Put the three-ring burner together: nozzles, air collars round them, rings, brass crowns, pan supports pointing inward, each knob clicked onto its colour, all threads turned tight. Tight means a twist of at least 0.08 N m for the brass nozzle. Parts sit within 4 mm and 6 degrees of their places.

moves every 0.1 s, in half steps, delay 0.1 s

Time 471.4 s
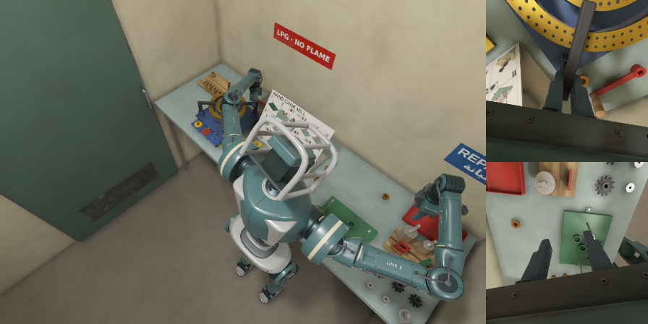C556 R659750359500600500453500412046e635712290 L512795553501600500504500600012e481726486

hold
L500498500500500500500
hold
hold
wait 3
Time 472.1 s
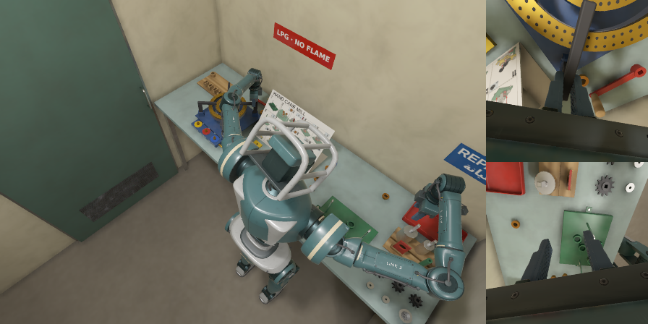C556 R659750359500600500453500412046e635712290 L512795553501600500504500600012e481726485

hold
hold
L500500500500500500510
L500500500500500500508
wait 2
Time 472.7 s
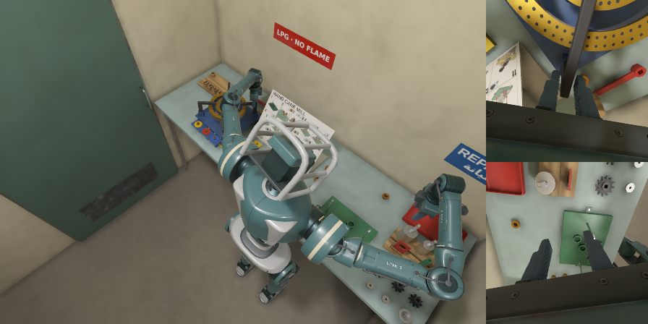C556 R659750359500600500453500412046e635712290 L512795553501600500504500600022e481726486

L500494500
L500464497
L500438490500504500500
L498452463500520500500
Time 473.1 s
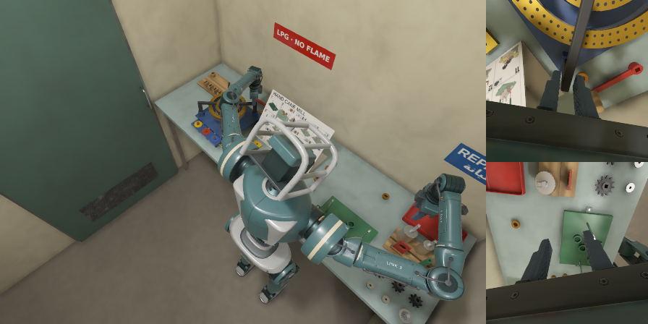C556 R659750359500600500453500412046e635712290 L512787552501600500505500600020e478723485

L496480436498538499500
L492502418497548500500
L491526403499556502500
L495544391500564500500
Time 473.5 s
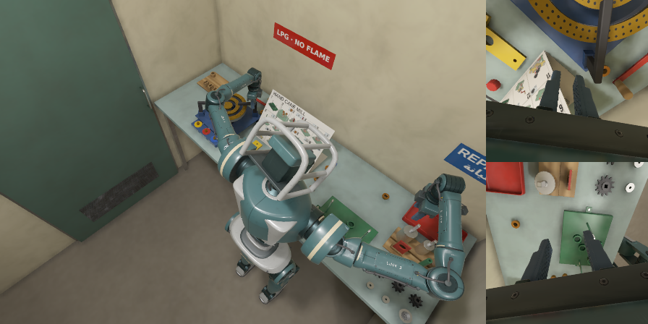C556 R659750359500600500453500412046e635712290 L510787534500600499540501592020e459721480

L508552388498568499500
L520554387498570499500
L535554391500570500500
L547552395500570500500
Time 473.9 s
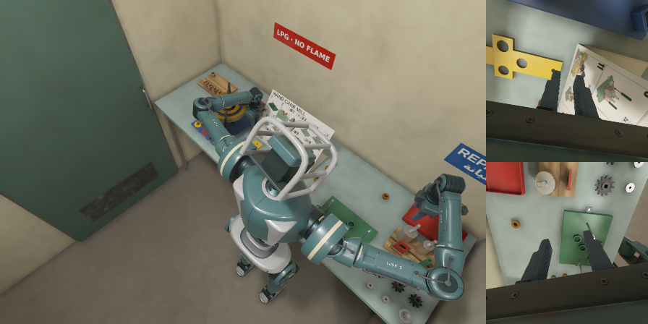C556 R659750359500600500453500412046e635712290 L514799510500600500581500559020e449725475

L554552400497570500500e523502515
L558552404497568500500e540500523
L562548412498562499500e552502527
L558540424498554499500e557506524
